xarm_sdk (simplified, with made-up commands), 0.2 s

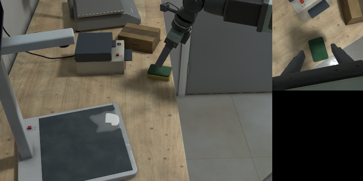R 654 349 89, 31 22 -93, 52 -85 -2, 78. Camera -109 1067 840, 60 -46 -66, -63 -78 -2
arm.set_servo_cartesian([653.6, 349.2, 88.6, -178.6, -22.2, 31.0])
arm.set_gripper_position(603)

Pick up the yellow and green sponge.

arm.set_servo_cartesian([658.3, 354.8, 87.4, -179.8, -21.9, 35.0])
